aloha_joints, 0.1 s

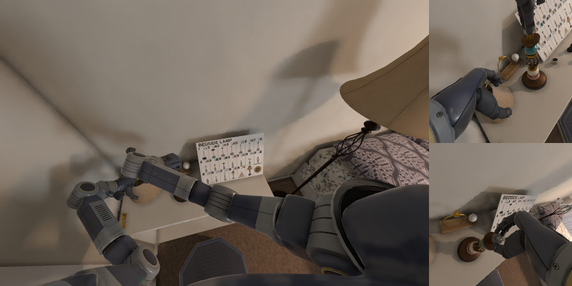R joints -43 47 -16 52 -25 -106 99, 483 99 296, 0 0 -100, 63 -77 0, 21, tips 15 27 124, 25 62 125, 7 64 124, -10 43 56, -22 42 51. L joints -2 13 37 86 30 -87 -56, 453 272 223, -9 -19 -98, -90 43 0, 64, tips 15 -7 125, 24 -87 126, 6 -86 125, -10 -40 66, -21 -39 60. Torso joints 785. Base. Camera 110 -14 901, 62 -15 -77, -23 -97 0
[-0.032, 0.231, 0.650, 1.501, 0.518, -1.510, -0.976, 0.67, 0.015, -0.007, 0.125, 0.024, -0.087, 0.126, 0.006, -0.086, 0.125, -0.010, -0.040, 0.066, -0.021, -0.039, 0.060, -0.757, 0.821, -0.281, 0.902, -0.439, -1.843, 1.731, 0.22, 0.015, 0.027, 0.124, 0.025, 0.062, 0.125, 0.007, 0.064, 0.124, -0.010, 0.043, 0.056, -0.022, 0.042, 0.051, 0.785, 0.000, 0.000, 0.000]

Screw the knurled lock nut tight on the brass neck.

[-0.034, 0.227, 0.649, 1.506, 0.520, -1.510, -0.973, 0.67, 0.015, -0.008, 0.125, 0.024, -0.087, 0.126, 0.006, -0.087, 0.125, -0.010, -0.040, 0.066, -0.021, -0.039, 0.060, -0.774, 0.851, -0.260, 0.846, -0.440, -1.874, 1.795, 0.06, 0.016, 0.035, 0.123, 0.023, 0.056, 0.123, 0.005, 0.059, 0.123, -0.011, 0.044, 0.055, -0.022, 0.042, 0.051, 0.785, 0.000, 0.000, 0.000]
